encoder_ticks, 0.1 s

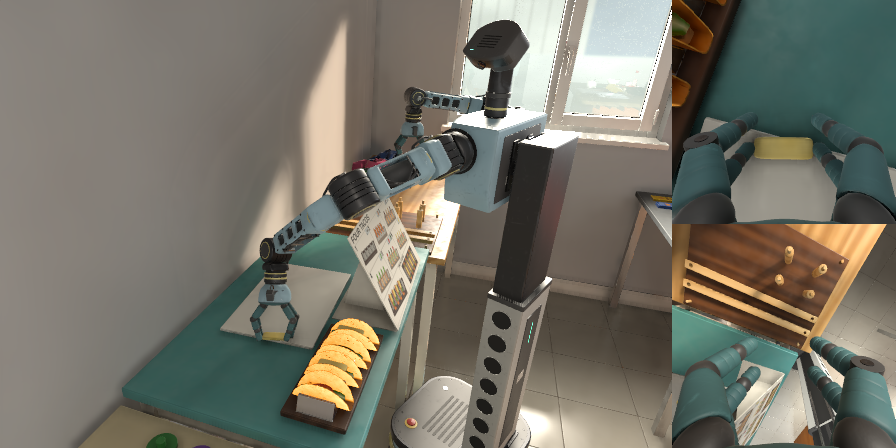R joints 91 52 -81 108 -86 99 8, 454 -199 1147, 0 0 -100, -67 -74 0, 53, tips 19 -35 131, 19 35 131, -19 35 131, -19 -35 131. L joints 52 83 -95 79 -108 66 48, 276 628 870, -30 32 -90, 75 66 -1, 55, tips 19 36 131, 19 -35 131, -19 -41 131, -19 41 131. Torso joints 823. Base. Camera -494 1212 1629, 62 -66 -42, -72 -69 1
3082,2638,1127,3273,1065,3172,2141,53,19,-35,131,19,35,131,-19,35,131,-19,-35,131,2644,2991,969,2942,816,2797,2598,55,19,36,131,19,-35,131,-19,-41,131,-19,41,131,823,0,0,2048

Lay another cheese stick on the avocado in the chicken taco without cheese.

3082,2637,1127,3272,1065,3172,2141,54,19,-35,131,19,35,131,-19,35,131,-19,-35,131,2651,2967,975,2900,774,2750,2461,54,19,36,131,19,-35,131,-19,-36,131,-19,36,131,823,0,0,2048
